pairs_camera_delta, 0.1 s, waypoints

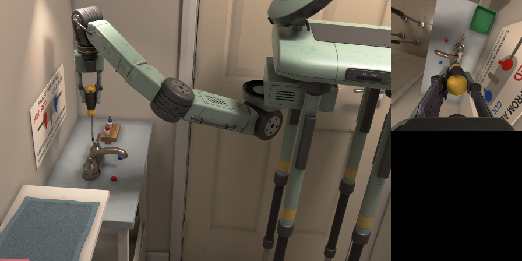R -331 -108 1539, -7 87 49, -96 8 -28, 31. Camera 954, 6 -87 -49

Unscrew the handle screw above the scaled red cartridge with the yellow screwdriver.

position x=-1 y=+8 z=-16 rotation rx=-3.3 ry=+45.0 rz=+25.3 grip=-9
